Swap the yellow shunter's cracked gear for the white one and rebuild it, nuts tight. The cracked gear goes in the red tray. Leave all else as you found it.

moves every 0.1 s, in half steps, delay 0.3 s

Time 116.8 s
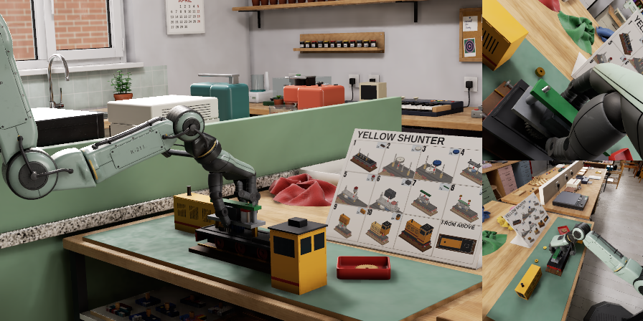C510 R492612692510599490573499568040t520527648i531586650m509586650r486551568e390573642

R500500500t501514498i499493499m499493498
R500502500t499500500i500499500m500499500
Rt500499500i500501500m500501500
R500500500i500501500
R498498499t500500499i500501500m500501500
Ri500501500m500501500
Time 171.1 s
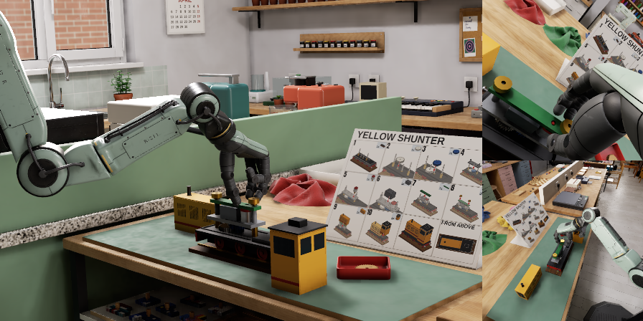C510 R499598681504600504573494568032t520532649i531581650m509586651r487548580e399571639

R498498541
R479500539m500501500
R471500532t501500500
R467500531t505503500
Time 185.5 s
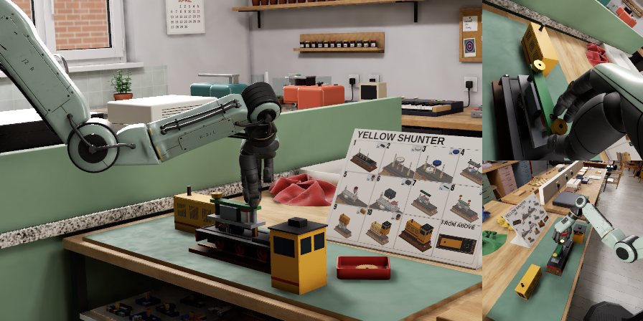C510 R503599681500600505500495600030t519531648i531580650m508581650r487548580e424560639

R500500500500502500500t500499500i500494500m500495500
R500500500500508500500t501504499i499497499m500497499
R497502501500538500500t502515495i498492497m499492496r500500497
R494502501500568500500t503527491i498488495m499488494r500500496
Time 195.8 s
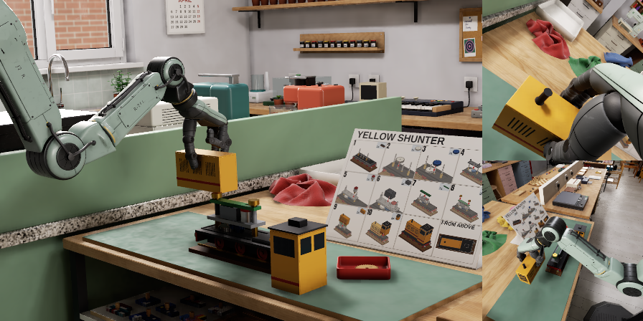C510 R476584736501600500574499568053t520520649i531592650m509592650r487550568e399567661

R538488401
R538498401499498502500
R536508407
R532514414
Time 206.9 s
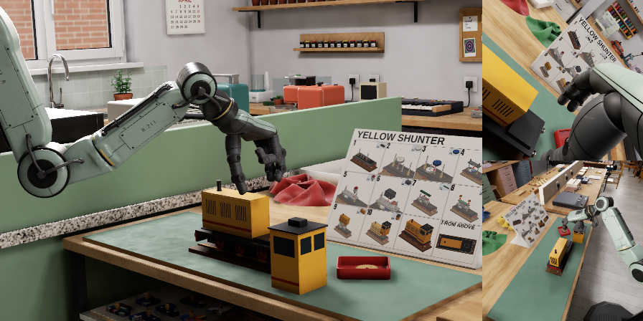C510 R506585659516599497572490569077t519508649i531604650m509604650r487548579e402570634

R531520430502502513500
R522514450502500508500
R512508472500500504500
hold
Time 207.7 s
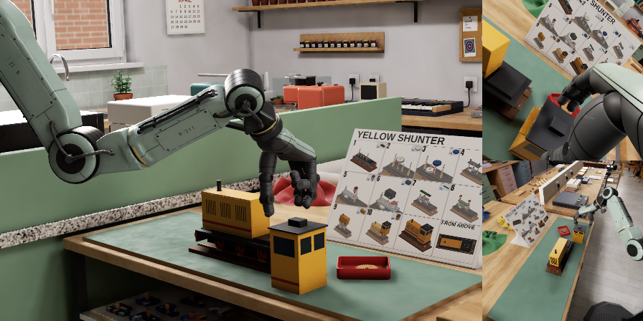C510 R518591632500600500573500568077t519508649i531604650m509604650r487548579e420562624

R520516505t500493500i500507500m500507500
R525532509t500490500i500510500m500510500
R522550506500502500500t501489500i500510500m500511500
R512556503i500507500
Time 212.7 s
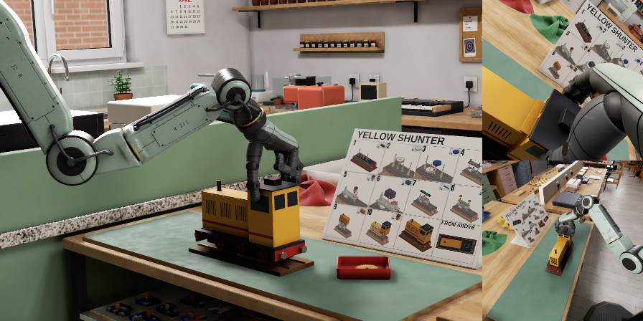C510 R513592670501600500574499567079t520507649i531605650m508605650r487552567e413566638

Rt501500500i500501500m500501500
R500500500t500499500
Ri500501500m500501500
R500498500t500499500i500501500m500501500
R498496499t500498500i500503500m500503500
R500492500t500494500i500507500m500507500r500498503
R500482500t500491500i500510500m500509500r500497507
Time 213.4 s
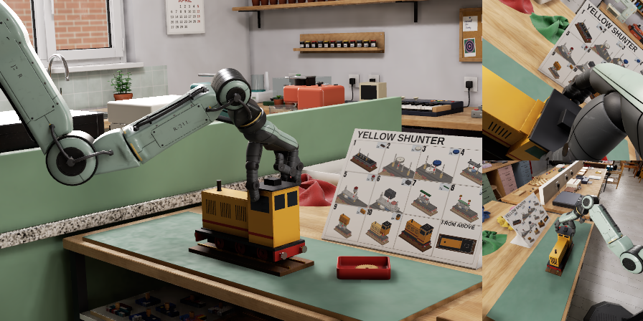C510 R513592670501600500574499567083t519504648i531606650m508607650r487552567e413566638

R500466500t500492500i500509500m500508500r500497508
R500444500i500505500m500505500r500498508
R500424496r500499506
R498410480
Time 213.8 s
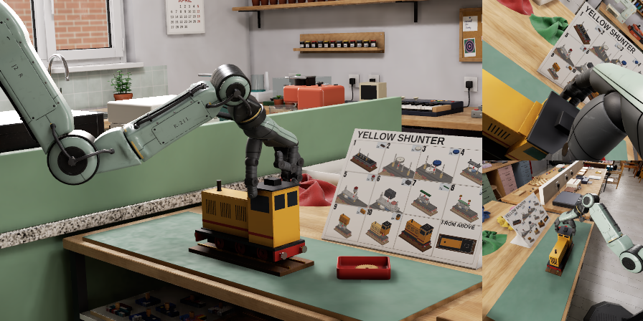C510 R513589670501600500574499567099t519497648i531615650m508615650r487550572e414565638

R497410463
R496424441
R495442429
R496460441
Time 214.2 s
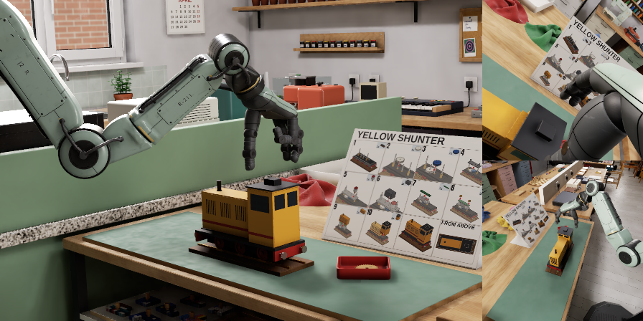C510 R513572667501600500574499567105t519494648i531618650m508618650r487548579e420562638

R499472460
R498486480
hold
hold
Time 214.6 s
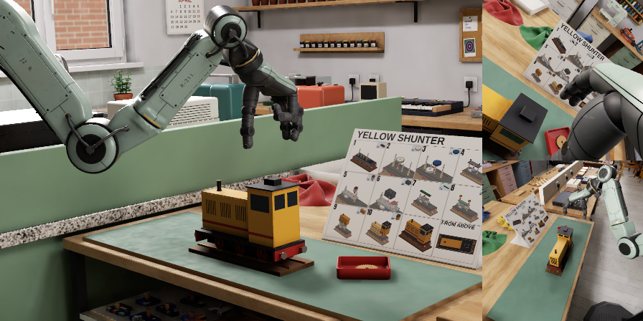C510 R512560654501600501574499567105t519494648i531618650m508618650r487548579e426559632

hold
hold
hold
hold
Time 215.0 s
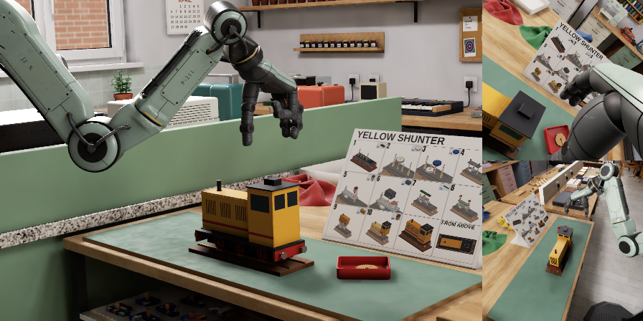C510 R512559653501600500574499567105t519494648i531618650m508618650r487548579e427558631

hold
hold
hold
hold
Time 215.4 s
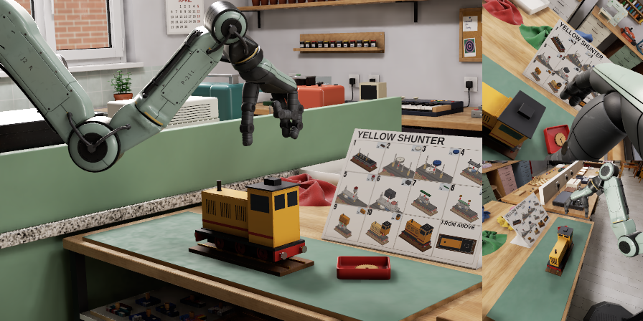C510 R512559653501600500574499567105t519494648i531618650m508618650r487548579e427558631

hold
hold
hold
hold
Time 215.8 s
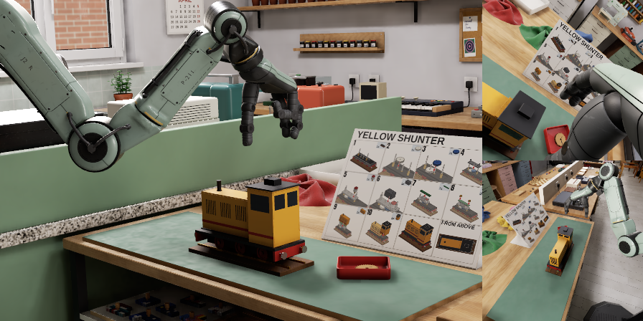C510 R512559653501600500574499567105t519494648i531618650m508618650r487548579e427558631

done
